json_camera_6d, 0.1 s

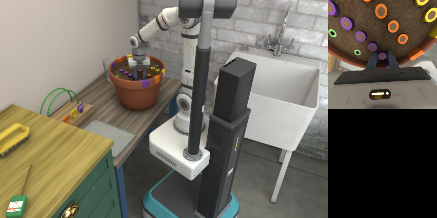R -130 -165 1559, -2 79 61, 99 -8 13, 32. Base. Camera 1046, 1 -79 -61
{"arm": {"position": [-0.130, -0.165, 1.559], "rotation": [-0.153, -0.605, 0.781, 0.988, -0.081, 0.131], "gripper": 0.032}, "base": [0.000, 0.000, 0.000]}

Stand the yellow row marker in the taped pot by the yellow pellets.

{"arm": {"position": [-0.131, -0.173, 1.552], "rotation": [-0.153, -0.605, 0.781, 0.988, -0.081, 0.131], "gripper": 0.032}, "base": [0.000, 0.000, 0.000]}
